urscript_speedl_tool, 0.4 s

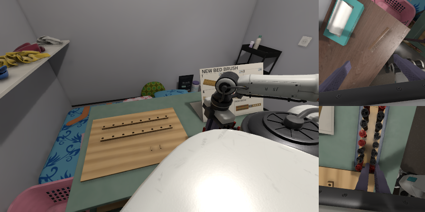R 218 462 379, 0 100 0, 25 0 -97, 15. L -566 265 -161, 0 100 0, 57 0 82, 128. Base. Head -55 38. Camera 1309, 0 62 79, 100 0 0

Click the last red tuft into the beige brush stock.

speedl(in_tool([0.000, 0.000, -0.016, 0.00, 0.00, 0.00]), a=5) # right
rq_move(203) # right
speedl(in_tool([0.000, 0.000, 0.000, 0.00, 0.00, 0.00]), a=5) # left
rq_move(0) # left
set_base([0.000, 0.000, 0.000])
set_head([0.00, 0.00])
